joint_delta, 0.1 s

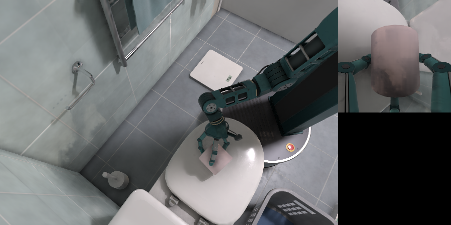R joints -7 11 71 36 -102 -16, 426 205 60, 27 70 -66, 92 2 39, 84, tips 0 -58 152, 51 30 153, -29 17 151. Torso joints 465. Camera 632 354 988, -6 -37 -93, -99 16 1

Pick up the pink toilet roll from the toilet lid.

R509511453516513487485t500512499i484493500m508499498
